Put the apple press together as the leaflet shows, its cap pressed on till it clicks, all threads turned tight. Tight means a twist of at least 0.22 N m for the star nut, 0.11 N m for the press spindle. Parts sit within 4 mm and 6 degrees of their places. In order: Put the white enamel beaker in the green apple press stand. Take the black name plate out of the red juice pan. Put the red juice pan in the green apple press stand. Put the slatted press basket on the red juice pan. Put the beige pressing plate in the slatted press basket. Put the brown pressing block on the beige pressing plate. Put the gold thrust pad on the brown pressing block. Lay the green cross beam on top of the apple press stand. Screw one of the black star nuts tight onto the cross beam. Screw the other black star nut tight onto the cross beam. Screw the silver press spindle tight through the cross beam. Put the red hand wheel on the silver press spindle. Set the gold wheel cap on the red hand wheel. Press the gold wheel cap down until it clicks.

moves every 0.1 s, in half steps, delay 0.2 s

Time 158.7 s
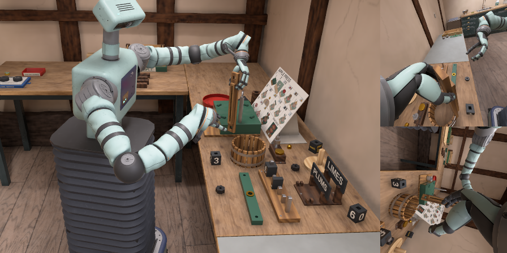C527 R534651555572558538462486592058t513504604i518574605m503575605e461647471 L551633607458587476442495582028t514484604i517445605m505441605e509624684

R505492551503480475500 L509496474501506498500
R505492551505480476500 L509496474501504498500
R504494548506480475500 L510498473500504500500
R503494547506482475500 L509498474500506500500
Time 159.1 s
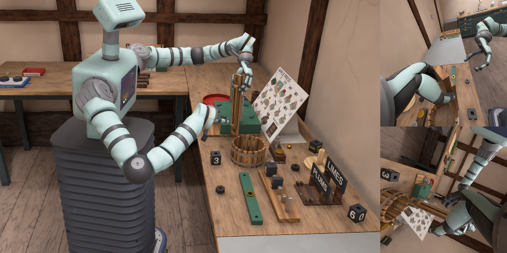C527 R536650568575540552445495584058t513504604i518574605m503575605e468656481 L554633600457587478446495584028t514484604i517445605m504441605e513623675

R503494540507486480500 L506496479
R501494528505490486500 L504494485498502499500
R499496514503494492500 L500496493
L497496498
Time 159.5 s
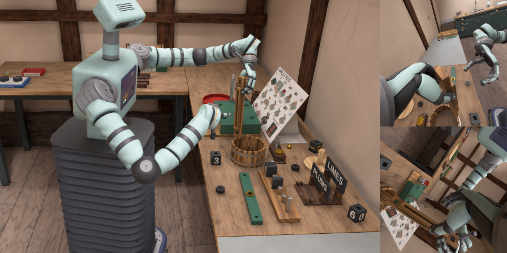C527 R537649578574525563435501576058t513504604i518574605m503575605e471661489 L557634595456587479449495586028t514484604i517445605m505441605e515622670

R497496500
hold
hold
hold
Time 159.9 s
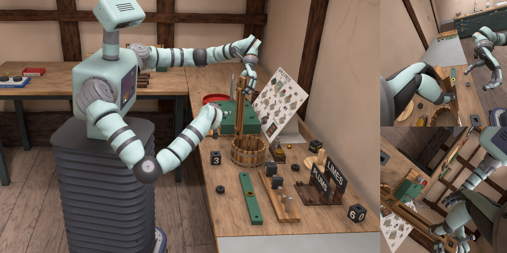C527 R537649579573523564434502575058t513504604i518574605m503575605e471662490 L557633595456587479449495586028t514484604i517445605m505441605e515622669

L499496502
L500496503
hold
hold
hold
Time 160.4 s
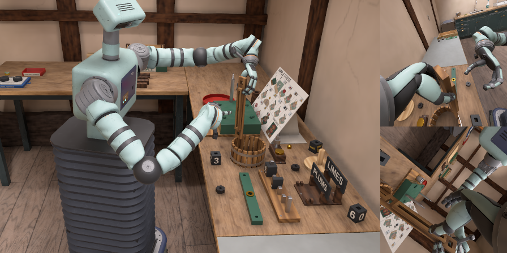C527 R537649579573523564434502575058t513504604i518574605m503575605e471662490 L557633595456587479449495586028t514484604i517445605m505441605e515622669

B500502502
B498510507
B495521514
B493531521
B491540528
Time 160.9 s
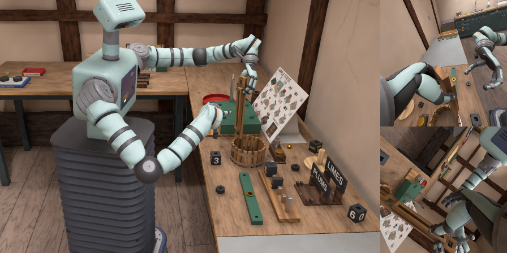C527 R538649582572523566433501574058t513504604i518574605m503575605e473662496 L557633598456587479448495585028t514484604i517445605m505441605e513622676

B489549534
B488555538
B487559542
B485562544
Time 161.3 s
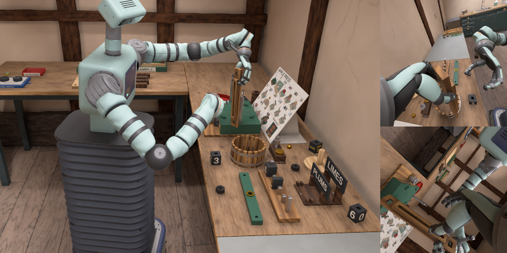C527 R536649609567523571427501568058t513504604i518574605m503575605e479662515 L555633627458587475442495581028t514484604i517445605m505441605e505622698

B485564544
B485563544
B486560542
B487555539
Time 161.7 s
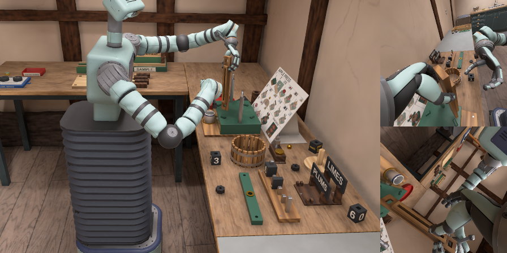C527 R530649652557523579419501558058t513504604i518574605m503575605e485662551 L546634672462587470431495573028t514484604i517445605m505441605e488622736

B488549535
B490541529
B493533523
Lt501480495i500508498m500512495 B496523516
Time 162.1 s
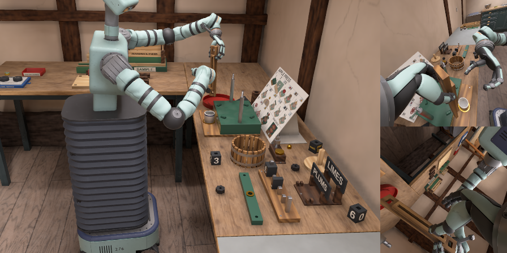C527 R518649695546524586412502547058t513504604i518574605m503575605e487662590 L531634717466587464422496563028t514484604i517445605m505441605e463622774

B498512508
B501505504
B507510507
B516520515
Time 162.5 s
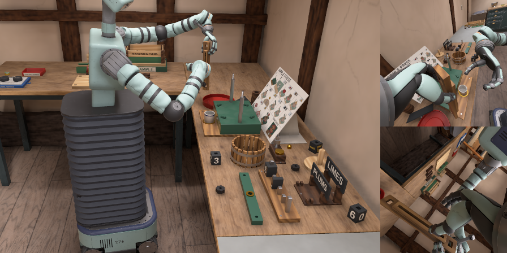C527 R513649708542524588410502543058t513504604i518574605m503575605e487662599 L525634731468587463420496559028t514484604i517445605m504441605e458622782

B523531522
B528540529
B532546533
B535549535
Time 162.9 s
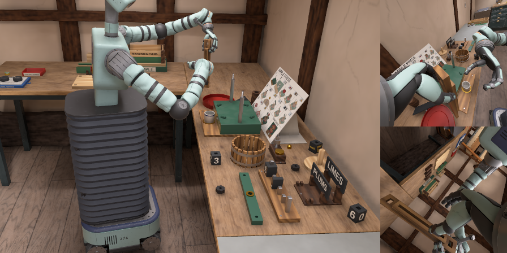C527 R516648719538523590408501539058t513504604i518574605m503575605e494662613 L527633742469588463417495556028t514484604i517445605m504441605e457622793

B535549535
B532545533
B528540530
B524533524
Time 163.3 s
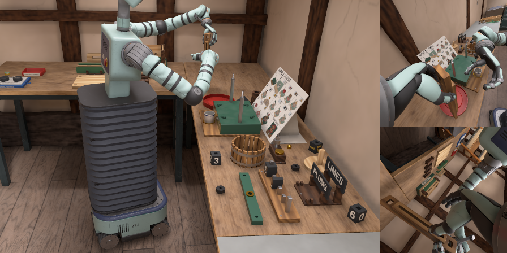C527 R519649763528524593404501528058t513504604i518574605m503575605e512662655 L528634787474587458411495546028t514484604i517445605m504441605e451622830

B517524517
B509512509
hold
hold
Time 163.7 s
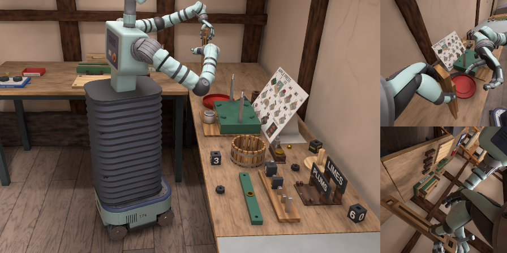C527 R518649785522524595402502522058t513504604i518574605m503575605e517662672 L525634810477587457409496540028t514484604i517445605m504441605e447622844

hold
hold
hold
hold
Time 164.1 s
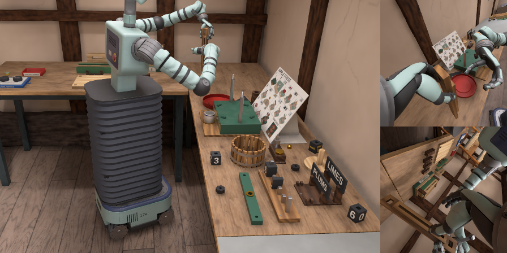C527 R518648784521523595402501522058t513504604i518574605m503575605e517662674 L525633808477588458408495540028t514484604i517445605m504441605e447622845

hold
hold
hold
hold
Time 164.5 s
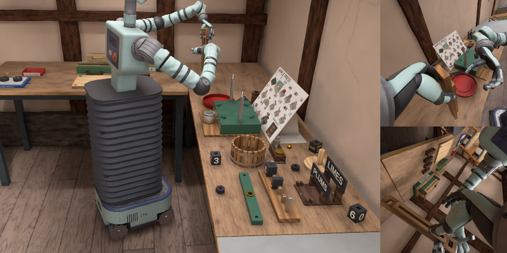C527 R518649786521524595402501522058t513504604i518574605m503575605e517662674 L525634810477587457408495540028t514484604i517445605m504441605e447622845

R502502517
R508506533503498500500
R509510542
R510512547503500500500
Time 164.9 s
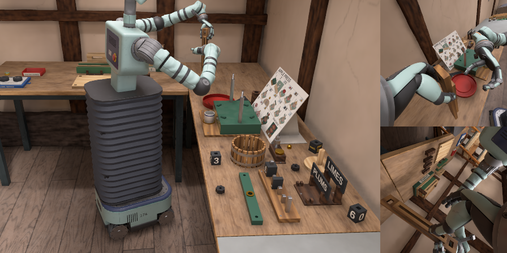C527 R519649787521523595402502521058t513504604i518574605m503575605e517662678 L525633809477587457408495540028t514484604i517445605m504441605e447622845

R510510547503500500500 Lt499480495m500511496
R509508542
R506504529
R503502520500500500500
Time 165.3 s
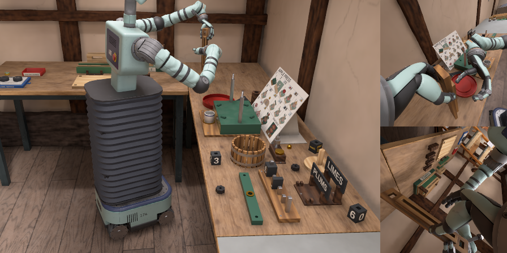C527 R521652797520521596402501520058t513504604i518574605m503575605e516663685 L525634810477587457408495540028t514484604i517445605m504441605e447622845

R502500514
R502500511
R500500513
R500498513
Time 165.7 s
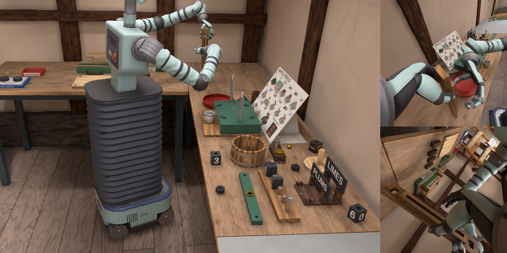C527 R523653803520521596402501520058t513504604i518574605m503575605e516662692 L525633810477587457408495540028t514484604i517445605m504441605e447622845

R502500511
R502500511
hold
hold
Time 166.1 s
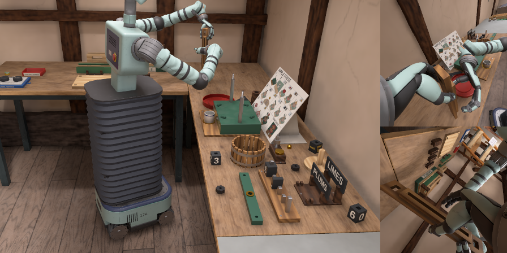C527 R524654806520521596402501520058t513504604i518574605m503575605e515662694 L525633810477587457408495540028t514484604i517445605m504441605e447622845

hold
Rt500506500i500496500m500495500
hold
Ri500496500m500495500
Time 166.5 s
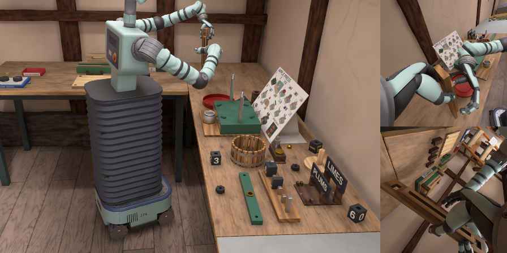C527 R524654807520521596402501520056t513505604i518574605m503574605e515662695 L525633810477587457408495540028t514484604i517445605m504441605e447622845

Rt500505500i500496500m500495500
Rt500505500i500495500m500495500
Ri500495500m500495500
Rt500504500i500495500m500495500
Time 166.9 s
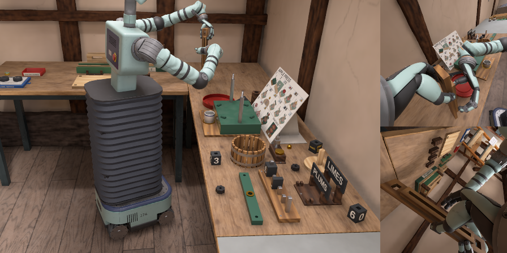C527 R524654807520521596402501520043t513512604i518568605m503567605e515662695 L525633810477587457408495540028t514484604i517445605m504441605e447622845

Rt500504500i500495500m500495500
Rt500504500i500495500m500495500
Rt500504500i500494500m500495500
Rt500504500i500494500m500495500
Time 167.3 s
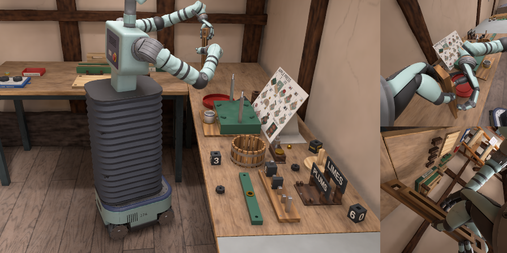C527 R524654807520521596402501520032t513516604i517562605m503561605e515662695 L525633810477587457408495540028t514484604i517445605m504441605e447622845

Rt500504500i500494500m500495500
Rt500504500i500494500m500495500
Rt500499500i500494500m501500500
Ri500494500
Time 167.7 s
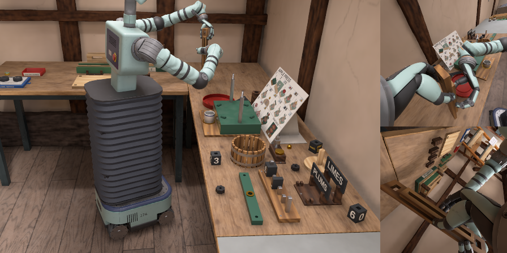C527 R524654807520521596402501520024t513520605i517555606m503557606e515662695 L525633810477587457408495540028t513484604i517445605m504441605e447622845

Rt500505499i500497499m500498499
Rt501513497i500494497m500495498
Rt502520495i500490496m500493498
Rt502521494i499489496m500492498
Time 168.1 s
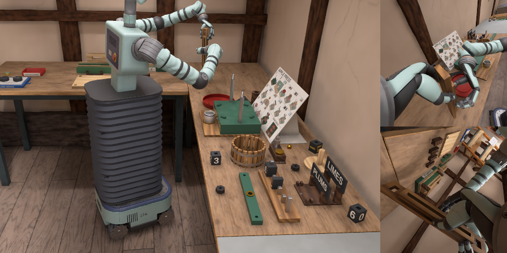C527 R524654807520521596402501520022t513519604i518552606m504556605e515662695 L525633810477587457408495540028t513484604i517445605m504441605e447622845

Ri499489496
Rm500492497
Rt501519495
hold
Rt501510498i500494498m500496498
Rt500500499i500500501m500500501
Rt500499500i500501500m500501500
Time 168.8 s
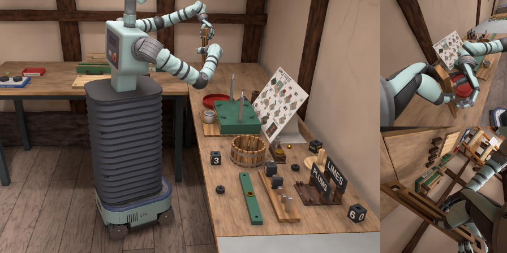C527 R524654807520521596402501520021t513521604i517552605m504556606e515662695 L525633810477587457408495540028t513484604i517445605m504441605e447622845

Rt500499500i500501500m500502500
Rt500498500i500502499m500503500
Rt500498500i500503500m500504500
Rt500494500i500509500m500506500
Rt500496500
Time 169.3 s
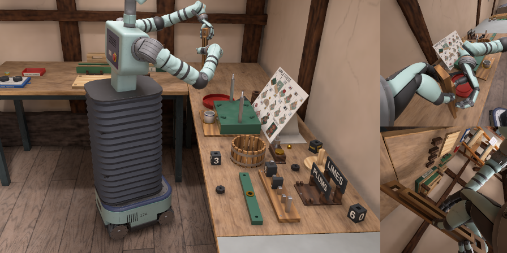C527 R524654807520521596402501520025t513519604i517554605m503558606e515662695 L525633810477587457408495540028t513484604i517445605m504441605e447622845

Rt500498500m500503499
hold
Rt500501500 Lt502480495
hold
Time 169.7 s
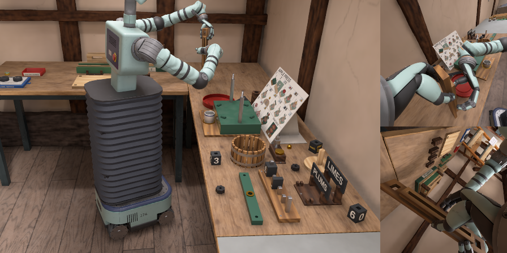C527 R524654807520521596402501520036t513514604i517563606m503563606e515662695 L525633810477587457408495540028t513484604i517445605m504441605e447622845

R498498499503500500500
R498498499507500498500
R497498498511500496500
R497500498515500496500
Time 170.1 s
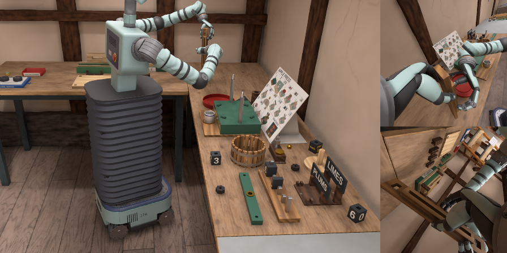C527 R524654807520520596402501520036t513515604i517563606m503564605e515662695 L525633810477587457408495540028t514484604i517445605m504441605e447622845

R498500499518500496500
R498500499519500494500
R498500499522500494500
R498500499521500496500
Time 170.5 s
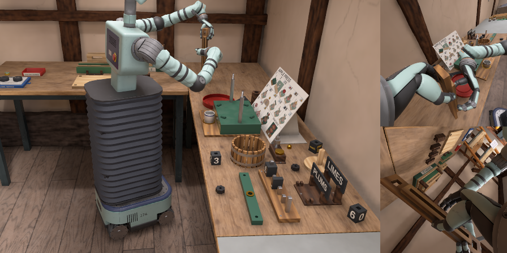C527 R524654807520507598402502520036t513515604i517563606m503564605e510668696 L525633810477587457408495540028t514484604i517445605m504441605e447622845

R498500499515500496500
R498498499512500497500
R497498498508502499500
hold
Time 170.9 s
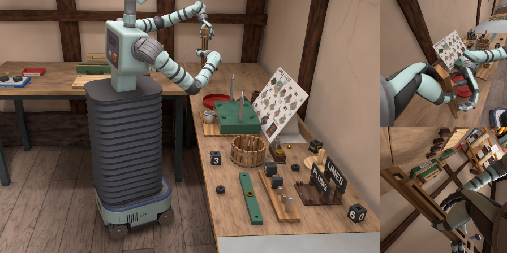C527 R524654807520494598402502520036t513515604i517563606m503564605e505672698 L525633810477587457408495540028t514484604i517445605m504441605e447622845

R497496498501500498500
hold
R500496497
R500496497497500500500
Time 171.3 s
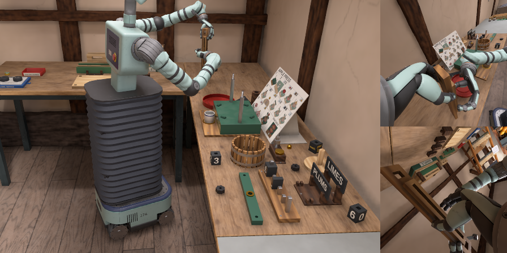C527 R524654807520491597402503521036t513515604i517563606m503564605e504673698 L525633810477587457408495540028t514484604i517445605m504441605e447622845

R500496497493498502500
R500494497489496504500
R500494497484494505500
R499494494484494505500
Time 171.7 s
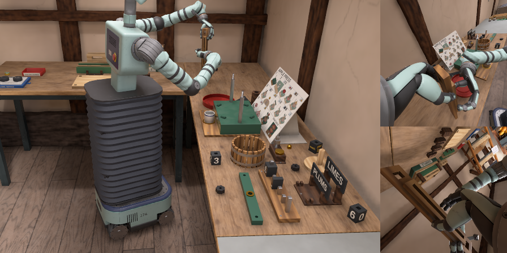C527 R524654807520494598402502520036t513515604i517563606m503564605e506671698 L525633810477587457408495540028t514484604i517445605m504441605e447622845

R499494494488496503500
R500494497492498501500
hold
Lt499480495
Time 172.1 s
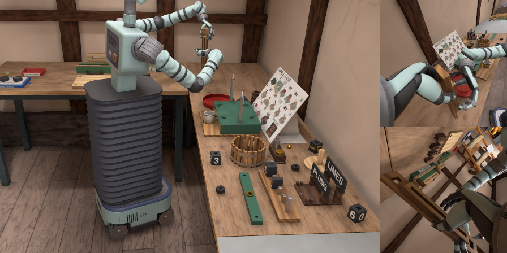C527 R524654807516505599401501516036t513515604i517563606m503564605e510667697 L525633810477587457408495540028t514484604i517445605m504441605e447622845

hold
hold
Rt500505500i500494500m500495500
hold
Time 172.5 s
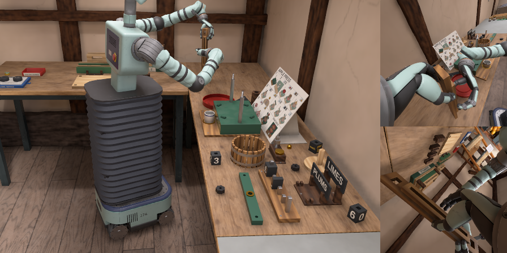C527 R524654807516506599401501516036t513515604i517563606m503564605e511667697 L525633810477587457408495540028t514484604i517445605m504441605e447622845

Rt500505500i500494500
Rt500504500i500494500m500495500
Rt500504500i500494500
Rt500504500i500494500m500495500
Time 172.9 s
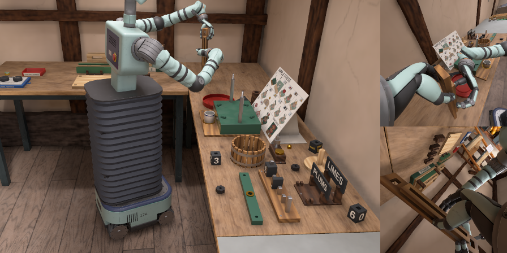C527 R524654807516506599401501516025t513520604i517557606m503559605e511667697 L525633810477587457408495540028t513484604i517445605m504441605e447622845

Rt500499500i500499499m500495500
Ri500500499m500495500
Rt501509498i500493498m500499499
Rt501517495i500488497m500498498
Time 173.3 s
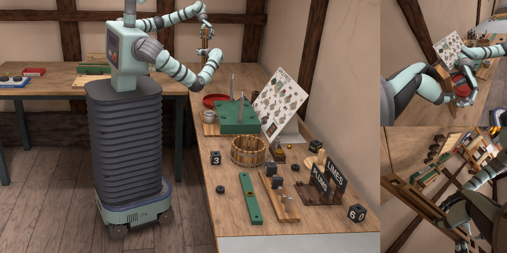C527 R524654807516506599401501516022t513520605i518554606m503554605e510667697 L525633810477587457408495540028t513484604i517445605m504441605e447622845

Rt502523493i499485495m500496497
Ri499486495
hold
Rt502521494
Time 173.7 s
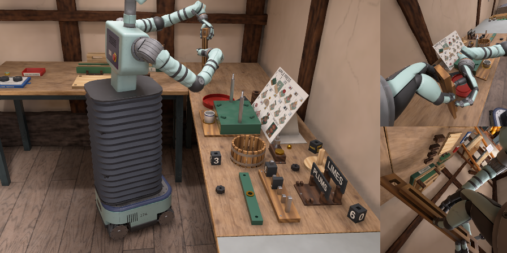C527 R524654807516506599401501516020t513521604i518553605m503554605e511667697 L525633810477587457408495540028t513484604i517445605m504441605e447622845

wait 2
Lt500490498i500504499m500506498
Lt499500500i500501500m500501500
Lt500501500i500499500m500499500
Lt500501500i500498500m500498500
Lt500501500i500497500m500497500
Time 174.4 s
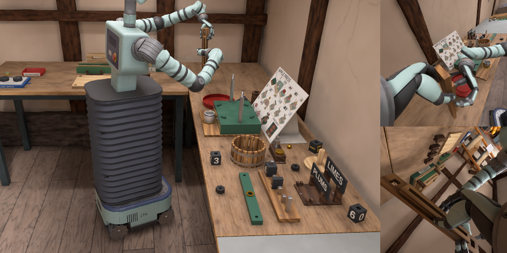C527 R524654807516506598401501516020t513521605i517553605m503554604e510667697 L525633810477587457408495540031t513486605i517445605m504440605e447622845

Lt500502500i500497500m500497500
Lt500507500i500489500m500492500
Lt500512500i500484500m500487500
Li501485500m500488500
Lt499505500
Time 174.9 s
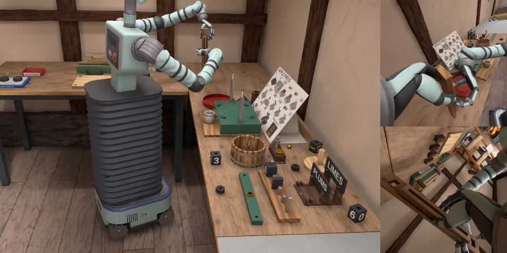C527 R524654807516506599401501516020t512521605i517553605m503554604e510667697 L525633810477587457408495540043t513490605i517436605m504434605e447622845

hold
hold
Li500499500
hold
hold
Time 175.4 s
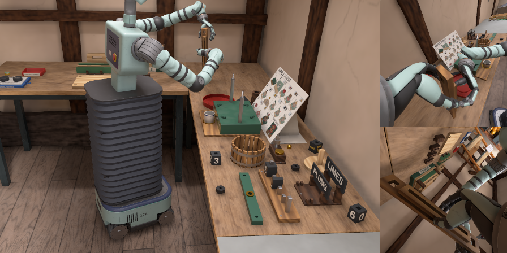C527 R524654807516506599401501516020t512521605i517553605m503554604e511667697 L525633810477587457408495540061t512498605i518424605m504424605e447622845

L502490517
L507484540
L511484558502502497500
L512488571505504494500
R497496498497500500500 L513502567508508486500
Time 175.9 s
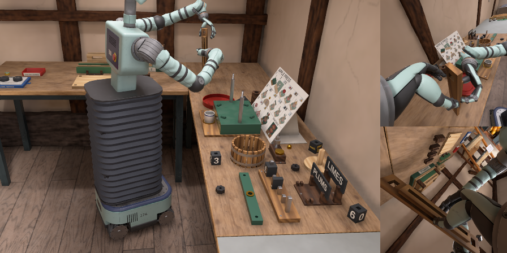C527 R524654807516506599401501516020t512521605i517553605m503554604e511667697 L527632816477587457408496540061t512498605i518424605m504424605e448621844

R495496496492502501500 L509518554513510480500
R496494495482506504500 L506522542513510480500
R495492494474510505500t503521493m500496499 L502522531512508481500
R493494492470514507500e536456485 L502520524509508482500
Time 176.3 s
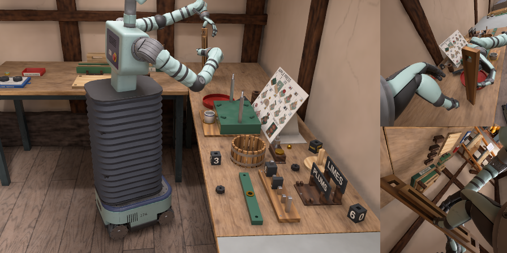C527 R524654807518514597402501518020t512521605i517553605m503554604e513665696 L530635832486593465412504547061t512498605i518424605m504424605e450620843

R492494494470516507500 L502520524508508483500
R494494495471516509500 L502520524508508483500
R495496494473518510500 L502520524508508483500
R495498494473520510500 L502520524506508485500
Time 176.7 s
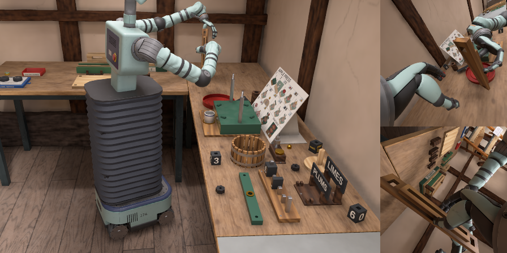C527 R523655806527537589404500529020t512521605i517553605m503554605e520655693 L531640838497596471416513553061t512498605i518424605m504424605e448624844

R494498495474520511500 L502518524505508484500
R494498495476520512500 L502520524506508482500
R494498495476522512500 L502520521506506482500
R492500497478524513500 L501514518505506486500
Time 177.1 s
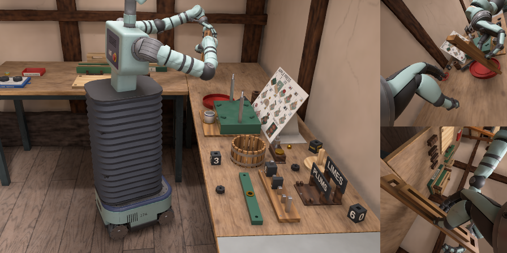C527 R523655805536554577409500542020t512521605i517553605m503554605e524648692 L532644844506596474421520558061t512498605i518424605m504424605e448626844

R492500497478524513500 L499508512503504492500
R494502495479524514500 L498502503501502496500
R495504494481524516500
R495504494482524517500
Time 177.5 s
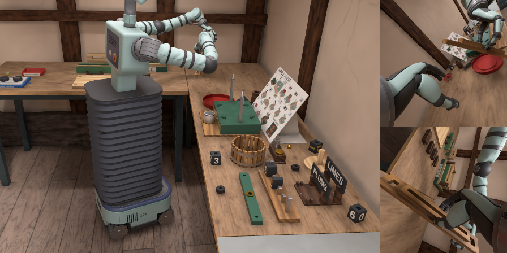C527 R522657804542569559418500558020t512521605i517553605m503554605e526640695 L533648848514596477425525561061t512498605i518424605m504424605e448628843

R494504495484526515500 L498496496
R495504496485526516500
R496506495487526518500
R496506495487528518500
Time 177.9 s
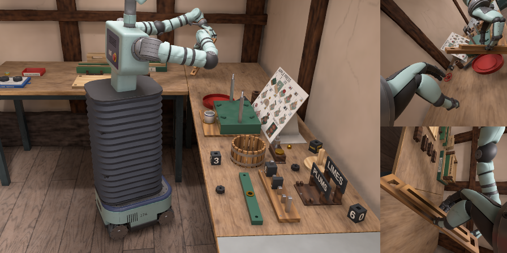C527 R521659803542581540431500573020t512521605i517553605m503554605e527635698 L533648848514596477426526562061t512498605i518424605m504424605e448629843

R495508494488528516500
R496508495491528516500
R496510495492528517500
R496512495492530517500
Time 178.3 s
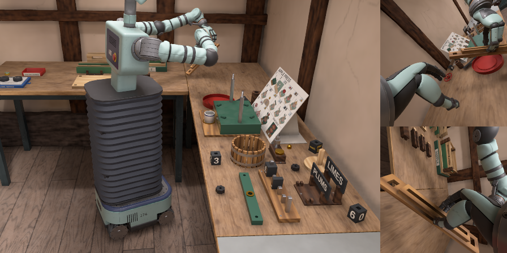C527 R520662802537590522451499587020t512521605i517553605m503554605e527631701 L533648848514596477425526562061t512498605i518424605m504424605e448628843

R496512495494530518500
R496512495495530516500
R496510495496528515500
R496504495498516509500
